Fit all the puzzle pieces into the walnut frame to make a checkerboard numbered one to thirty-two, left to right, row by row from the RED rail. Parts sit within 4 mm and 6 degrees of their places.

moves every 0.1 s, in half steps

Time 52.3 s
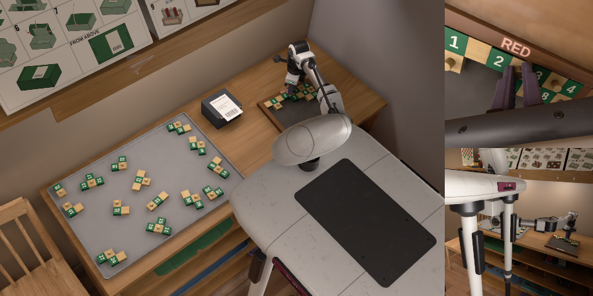C555 R584891593500600500535500594010e609835505

hold
hold
R500502500500500500520
hold
hold
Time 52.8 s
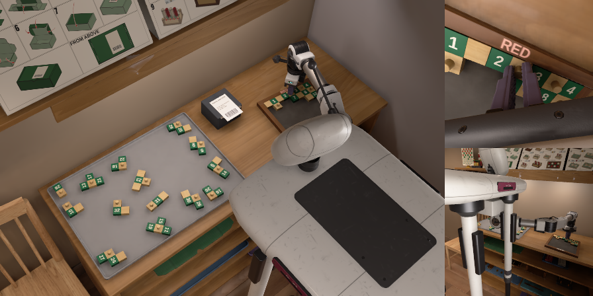C555 R584891593500600500535500594014e609835505

hold
hold
hold
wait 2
R500484500
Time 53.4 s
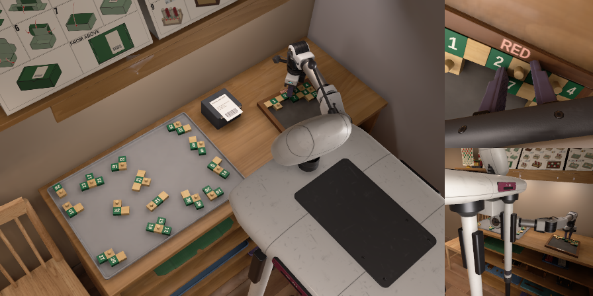C555 R584891593500600500535500594030e609835505

R496470498500498500500
R485464489500492500500
R470466478500486500500
R451466463500480500500
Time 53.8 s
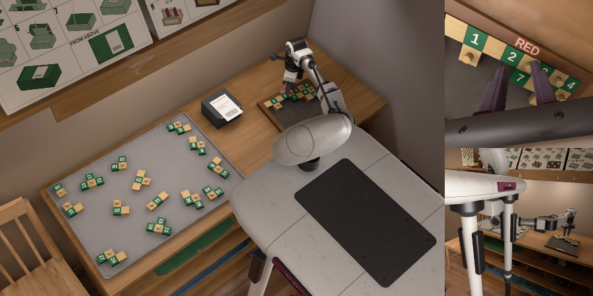C555 R581885590501600500530499595030e610832504

R434468451500476500500
R422472443498474499500
R418474439497472501500e509492491
R414474437499472502500e503498497
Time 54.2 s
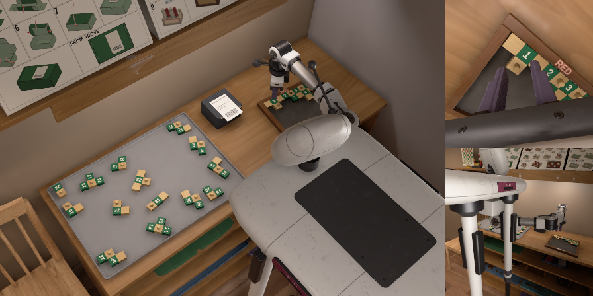C555 R563877576501600500508500600030e613829501

R416476438499472502500e501494498
R416480438497472501500e494490504
R414482437497472501500e486494511
R414486437500472500500e483494514
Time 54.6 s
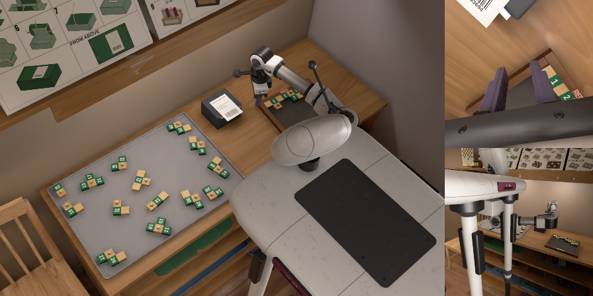C555 R547873564500600500490500599030e612827502

R414488437500472500500
R416490438499472502500
R416494438497474501500
R416498438497474501500
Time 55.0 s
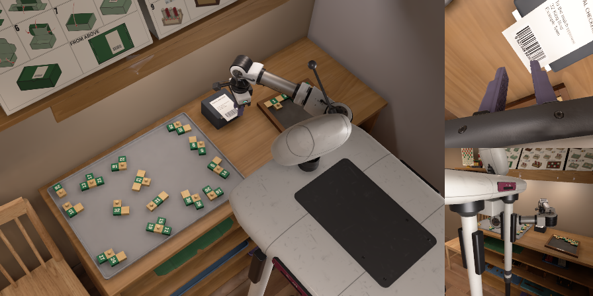C555 R526871549501600500467500594030e607826506

R414502437499472502500
R415508440500472500500
R417514441500472500500
R421522442499472502500
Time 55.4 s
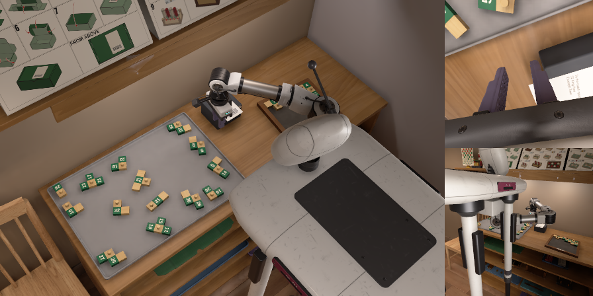C555 R510873537501600500450500587030e597825512

R428528446499474502500
R441534456500476500500
R456540467500480500500
R470542478499488502500
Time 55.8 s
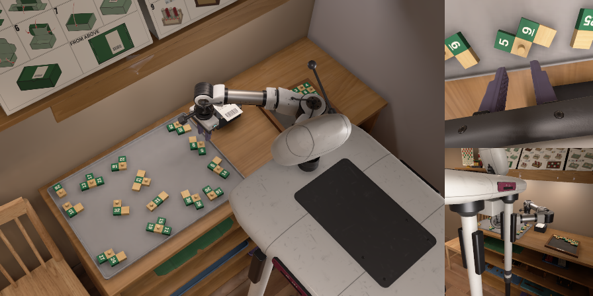C555 R496882526500600500434500576030e588828517

R483540488499494502500
R494524495
R498508499500498500500
hold
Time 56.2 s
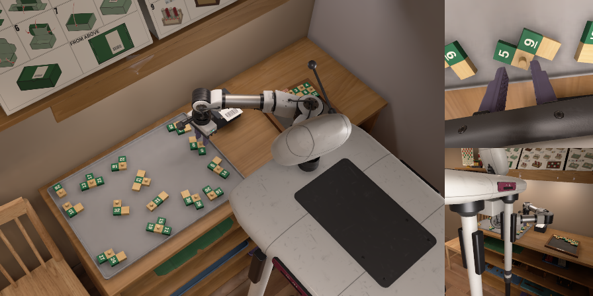C555 R495886526500600500433500574030e586831518

hold
R497512503
R493526506
R496530505
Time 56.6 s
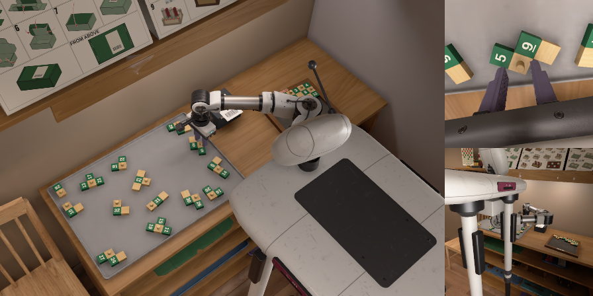C555 R494889526500600500433500574030e585832518

R499524502
R500514500
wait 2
R500500500500500500470
hold
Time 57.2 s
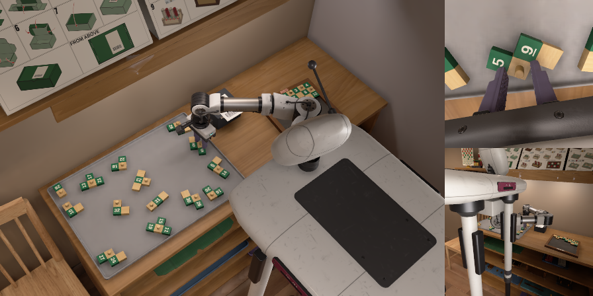C555 R494892526500600500433500574030e585834518

hold
hold
hold
hold
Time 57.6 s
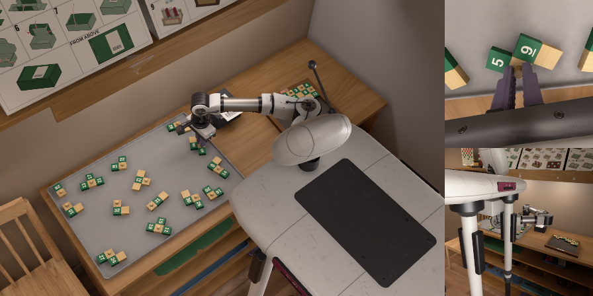C555 R494892526500600500433500574011e585834518

hold
hold
R501474503
R501450503
R502440501500504500500e501476498
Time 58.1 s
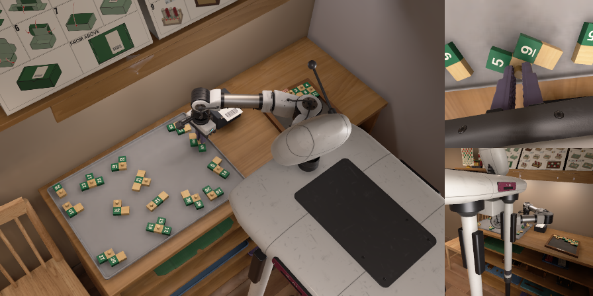C555 R494885527500600500433500574010e585831518

R505442502500508500500
R517444510500524500500
R534446517500544500500
R550452525500560500500
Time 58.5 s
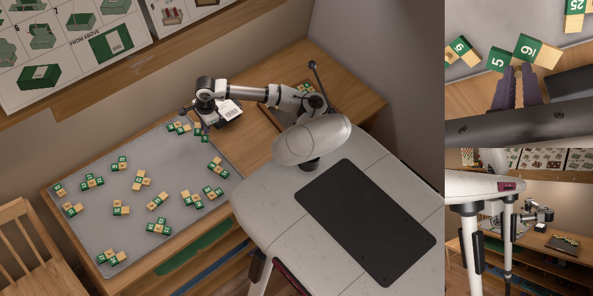C555 R499873529499600500453499588010e588825516

R562460532498570499500
R571470536498574499500
R575478538501574498500
R575486538501574498500
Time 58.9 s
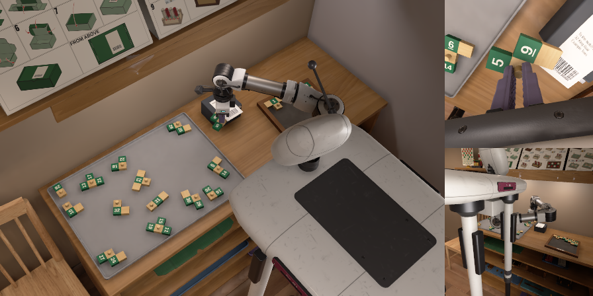C555 R515867537500600500507500600010e600820510

R574490540500574500500
R576496541500574500500
R577502539501574498500
R577506539501576498500
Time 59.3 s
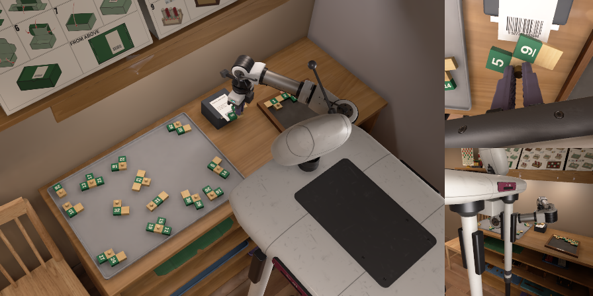C555 R531867546500600500559500580010e609817502

R577508539500576500500
R577510539500574500500e529504474
R575514538501574498500
R574522540501574498500
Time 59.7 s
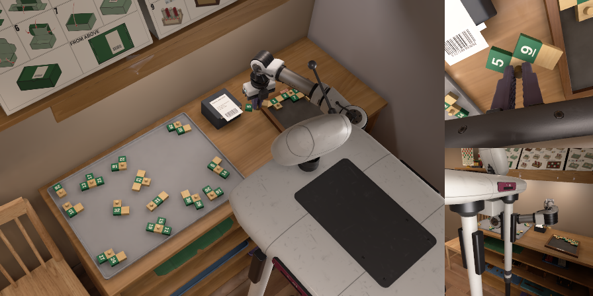C555 R548869555500600500593500536010e616818496

R574526540500574500500
R571528536500574500500
R566532534501572498500
R553534528501564498500
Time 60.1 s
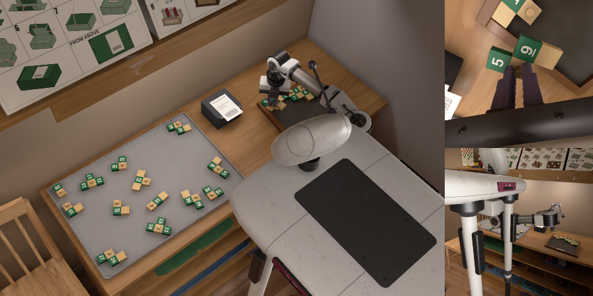C555 R563876563500600500598500482010e620819492

R541534521503552499500
R527534512501536498500
R515530507500520500500
R505520504500508500500
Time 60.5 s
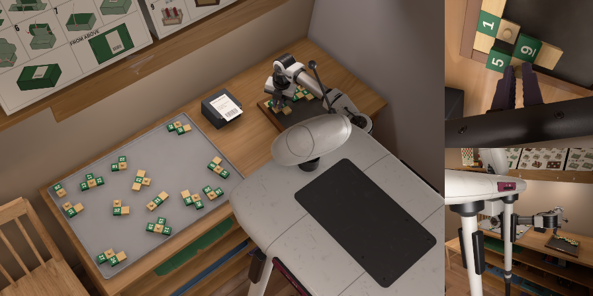C555 R568883566500600500591500459010e621821491

hold
hold
hold
R503512499
R503524499
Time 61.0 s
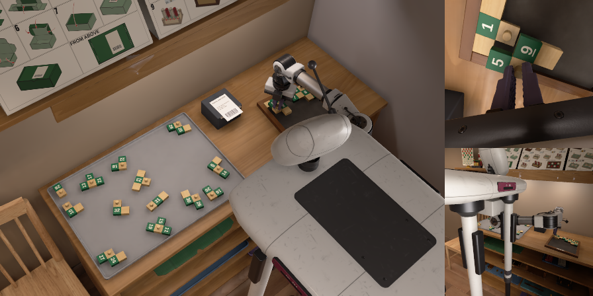C555 R568884566500600500591500459010e621822491

R502526501
R500520500
R498516499
R497516501
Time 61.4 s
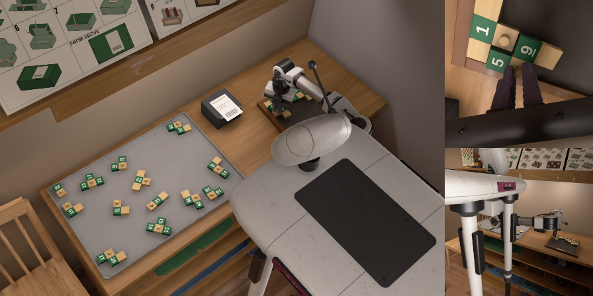C555 R568889566500600500591500459010e621824492

R499516502
R499514502
hold
R500502500
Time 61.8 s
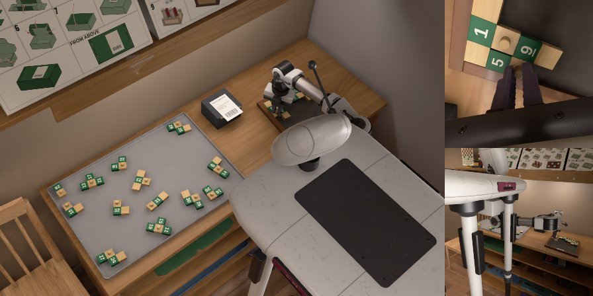C555 R568891566500600500591500459010e621826492

hold
hold
R500502500500500500520
hold
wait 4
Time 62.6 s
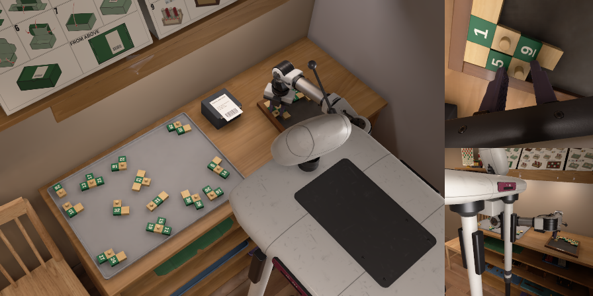C555 R568892566500600500591500459030e621826492

hold
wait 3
R500486500
R496470498500498500500
R489462486500490500500
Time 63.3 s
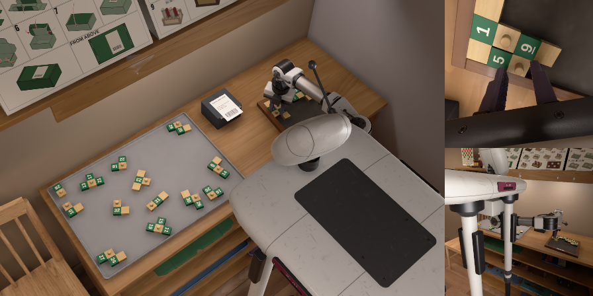C555 R568889566500600500591500460030e621824492

R476466471500480500500
R460472453500470500500
R446480439500462500500e507494490
R438488428500458500500
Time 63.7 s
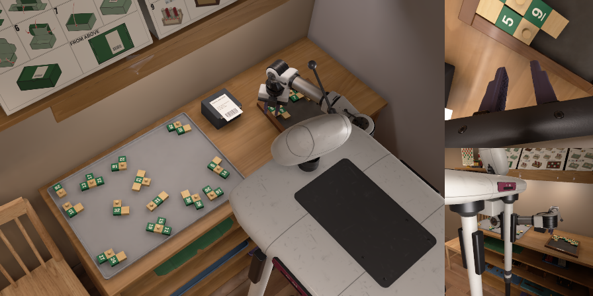C555 R559882556500600501598500480030e622821490

R433498424499458502500
R432500421499458502500
R430500421498458499500
R430500421498458499500
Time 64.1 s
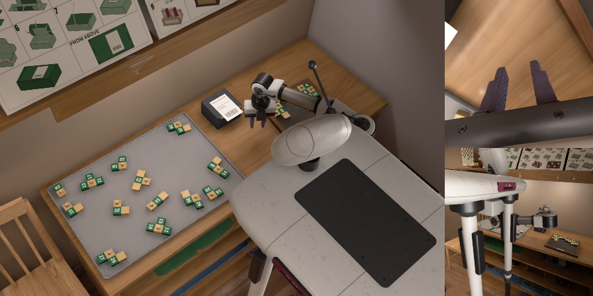C555 R545882539500600501599500511030e622820490

R430500421497458501500
R430500421499458502500
R430500422499458502500
R431500423500458500500e466504537
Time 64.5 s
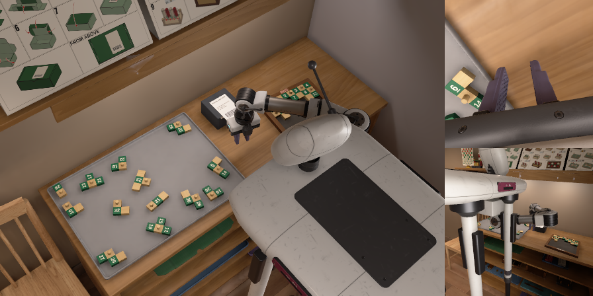C555 R532882524500600501592500539030e617819495

R433500424498458499500
R437502426497458501500
R441504432499460502500
R450510445500464500500
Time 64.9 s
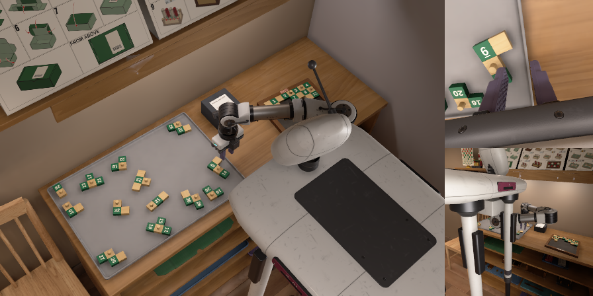C555 R516882505500600500573500568030e608819504

R462514457500470500500
R477514472499480502500
R487514485497488501500
R494508493
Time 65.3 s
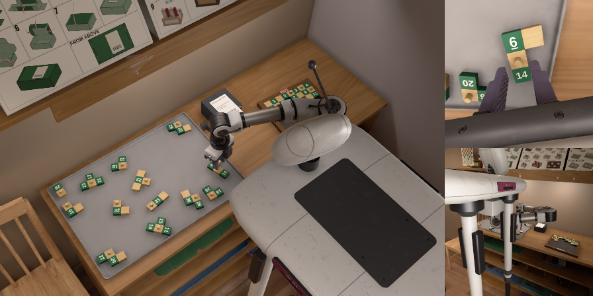C555 R511885499500600500561500580030e601820509

hold
R500500500
hold
hold
hold
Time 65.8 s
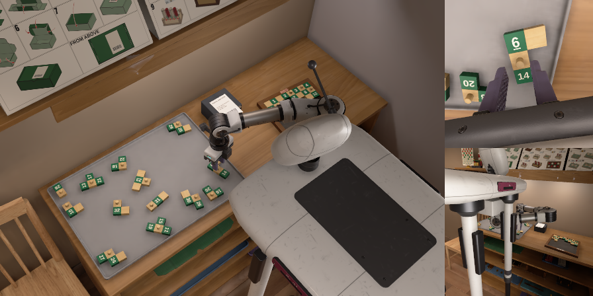C555 R510886498500600499560501580030e601821509

R500514500
R501526503
R501530503
R500524500
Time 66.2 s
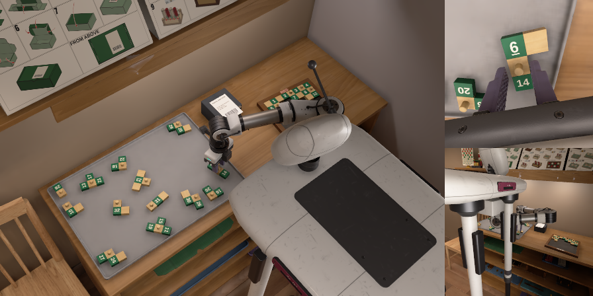C555 R510891499500600499560500580030e601823509

R501514498
hold
R500502500
R500500500502500501470
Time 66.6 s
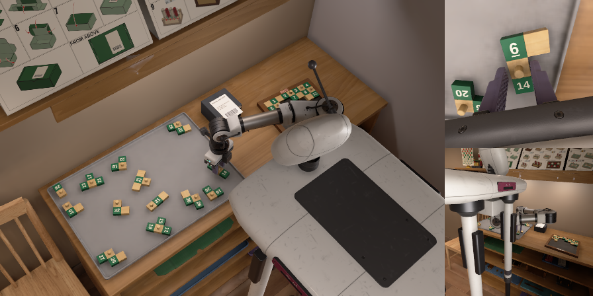C555 R510892499500600500560500580030e601824510

R500500500
R500500500500500500500
hold
hold
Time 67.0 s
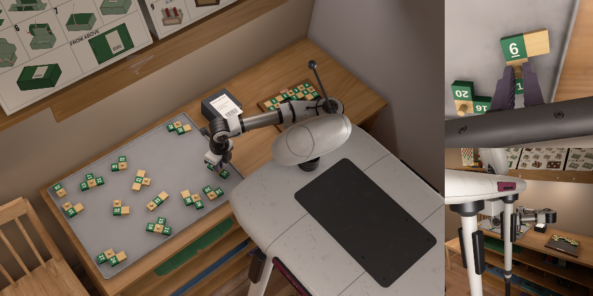C555 R510892499500600500560500580011e601823510

hold
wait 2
R500486500
R500470500
R501458503e501486492
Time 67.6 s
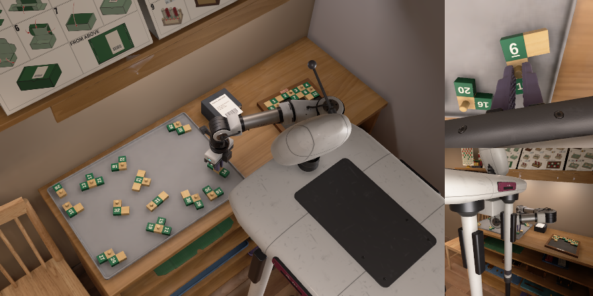C555 R510889499500600500560500580010e601822509

R506456507e508486488
R518462519500504500500e522490481
R531470534500506500500
R548482550500508500500
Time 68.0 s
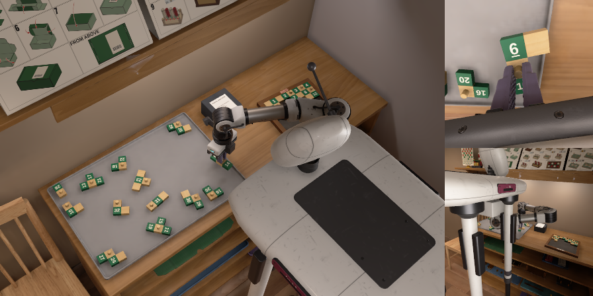C555 R514881503499600500562500578010e606820505

R560492562500510500500
R567498570500510500500
R570500573501510498500
R571500576501510498500
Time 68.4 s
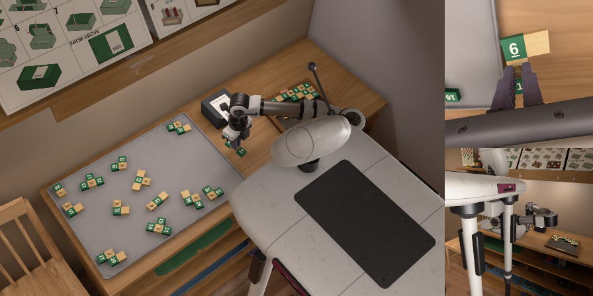C555 R528880518499600500568501573010e617822496

R571500576500510500500
R572500574500510500500
R572500574501510498500
R571500576501510498500
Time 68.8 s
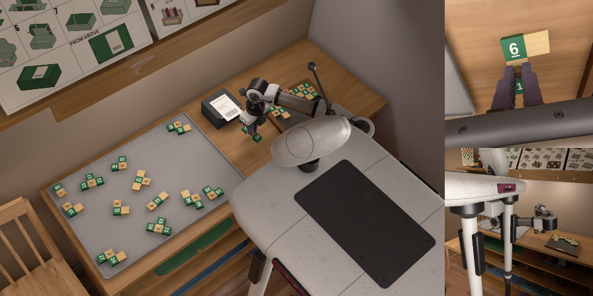C555 R544880534500600499573501568010e623824489

R573500577502510501500
R574500575502508501500
R572500574501510498500e503510499
R571500576501510498500
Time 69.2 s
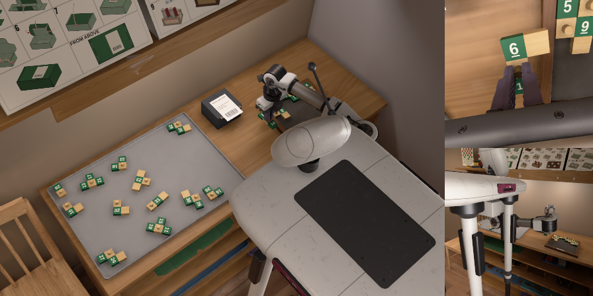C555 R558880549499600500577501564010e625826487

R569500575501510498500
R567502570502510501500
R561504565502510501500
R551508553501508498500
